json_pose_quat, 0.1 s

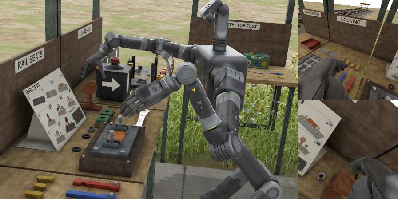R 563 -409 205, -4 7 -100, 97 -23 -6, 96, tips 16 -12 123, 21 105 124, 4 106 125, -13 103 123, -29 96 106. L 418 402 320, 32 -56 -77, -87 -50 0, 96, tips 15 12 123, 21 -106 124, 4 -106 125, -13 -107 122, -28 -104 102. Base. Camera 574 1760 794, -14 -94 -31, -99 13 6
{"right": {"position": [0.563, -0.409, 0.205], "rotation": [0.041, -0.786, -0.617, -0.005], "gripper": 0.096, "thumb": [0.016, -0.012, 0.123], "index": [0.021, 0.105, 0.124], "middle": [0.004, 0.106, 0.125], "ring": [-0.013, 0.103, 0.123], "little": [-0.029, 0.096, 0.106]}, "left": {"position": [0.418, 0.402, 0.320], "rotation": [0.171, 0.815, -0.470, 0.295], "gripper": 0.096, "thumb": [0.015, 0.012, 0.123], "index": [0.021, -0.106, 0.124], "middle": [0.004, -0.106, 0.125], "ring": [-0.013, -0.107, 0.122], "little": [-0.028, -0.104, 0.102]}, "base": [0.000, 0.000, 0.000]}

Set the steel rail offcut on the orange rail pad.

{"right": {"position": [0.564, -0.410, 0.204], "thumb": [0.015, -0.012, 0.123], "ring": [-0.012, 0.107, 0.122], "little": [-0.029, 0.105, 0.102]}}
